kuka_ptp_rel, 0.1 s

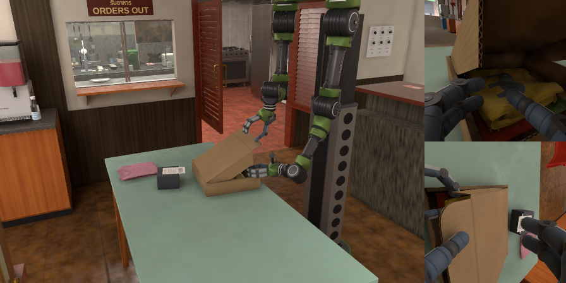R joints -50 7 102 -2 -108 51, 448 101 271, 67 -2 -74, 74 -1 67, 60, tips 0 -39 146, 12 38 147, -12 38 146. L joints 20 1 42 83 -88 -42, 464 123 96, 82 -56 -13, -56 -83 0, 25, tips 0 21 145, 12 -20 146, -12 -20 146. Torso joints 833. Base. Camera 1193 1477 805, -34 -87 -34, -93 37 -2

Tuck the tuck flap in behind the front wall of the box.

L: PTP_REL {A1 -0.09, A2 0.01, A3 -0.13, A4 0.07, A5 0.08, A6 -0.12}
L: GRIP(24.6)
